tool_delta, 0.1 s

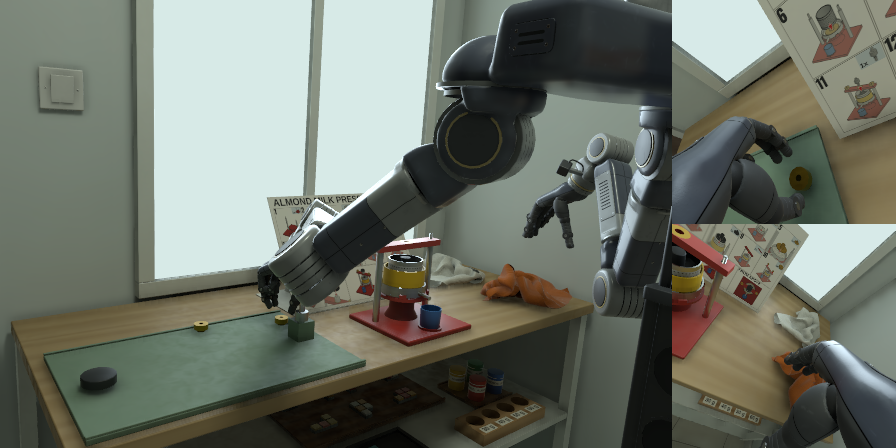R 503 230 1231, 0 100 0, -49 0 87, 96, tips 15 -12 123, 21 106 124, 4 106 125, -13 107 122, -28 104 102. L -97 397 1147, 0 100 -1, 77 0 -64, 44, tips 15 -17 124, 24 -76 126, 6 -76 125, -10 -40 66, -22 -39 60. Base. Camera 452, 1 18 98, 100 -6 0

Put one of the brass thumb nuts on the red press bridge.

R500500500 L501500509500500500501t500500500m500499500r500500500l500500500 B500500500
